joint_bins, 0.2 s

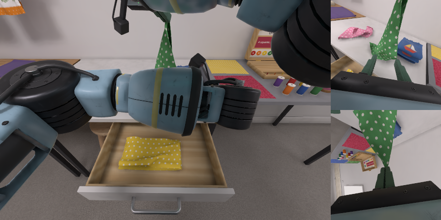R joints 157 -10 -96 51 60 -98 -98, 681 -1 1132, 74 -44 -50, 50 86 -1, 2. L joints 134 -7 -94 89 35 -115 106, 591 -43 949, 84 39 -37, 42 -91 -1, 50. Torso joints 267. Base. Head 0 42. Camera 239 0 1174, 74 0 -67, 0 -100 0

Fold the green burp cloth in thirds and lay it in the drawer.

128 127 128 127 128 128 127 3 128 128 128 128 128 128 128 116 128 128 128 128 128 128
